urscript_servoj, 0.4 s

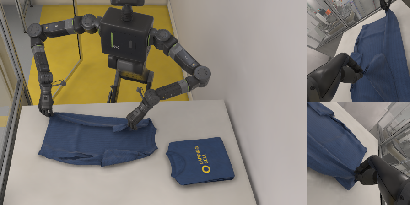R joints 56 70 -79 104 53 -36 30, 465 -327 869, 3 1 -100, 95 31 4, 0, tips 14 42 124, 23 53 126, 2 52 126, -13 47 121, -27 49 110. L joints 75 59 -89 112 67 -45 17, 450 178 939, 0 0 -100, -74 67 0, 0, tips 14 -40 125, 21 -50 125, 6 -45 124, -13 -47 121, -28 -49 109. Torso joints 351. Base. Camera 1545 453 2465, -64 -10 -76, -24 97 8
servoj([0.9689, 1.2298, -1.3791, 1.8239, 0.9301, -0.6211, 0.5260]) # right
rq_move(255) # right
set_thumb([0.014, 0.042, 0.124]) # right
set_index([0.023, 0.053, 0.126]) # right
set_middle([0.002, 0.052, 0.126]) # right
set_ring([-0.013, 0.047, 0.121]) # right
set_little([-0.027, 0.049, 0.110]) # right
servoj([1.3110, 1.0236, -1.5608, 1.9620, 1.1773, -0.7921, 0.3023]) # left
rq_move(255) # left
set_thumb([0.014, -0.040, 0.125]) # left
set_index([0.021, -0.050, 0.125]) # left
set_middle([0.006, -0.045, 0.124]) # left
set_ring([-0.013, -0.047, 0.121]) # left
set_little([-0.028, -0.049, 0.109]) # left
set_torso([0.351])
set_base([0.000, 0.000, 0.0000])

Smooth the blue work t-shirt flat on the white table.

servoj([0.9641, 1.1726, -1.3714, 1.7621, 0.8990, -0.6280, 0.5500]) # right
set_thumb([0.019, 0.076, 0.106]) # right
set_index([0.019, 0.033, 0.117]) # right
set_middle([0.004, 0.041, 0.121]) # right
set_ring([-0.012, 0.047, 0.122]) # right
servoj([1.2642, 0.9510, -1.5966, 1.8344, 1.0541, -0.7419, 0.4334]) # left
rq_move(254) # left
set_thumb([0.019, -0.075, 0.107]) # left
set_index([0.019, -0.028, 0.115]) # left
set_middle([0.005, -0.038, 0.120]) # left
set_ring([-0.012, -0.047, 0.121]) # left
set_little([-0.028, -0.050, 0.109]) # left
set_torso([0.350])
set_base([0.000, 0.000, 0.0004])
